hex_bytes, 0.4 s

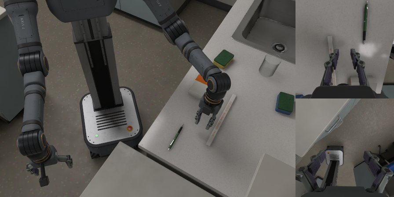R -341 974 339, 0 100 0, -97 0 -23, 106. L 225 1011 549, -10 98 -15, -85 0 53, 36. Camera 1079, 0 83 55, 100 0 0

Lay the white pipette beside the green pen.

7FE7FA7FE8008008000014DA63C782800800800A8F
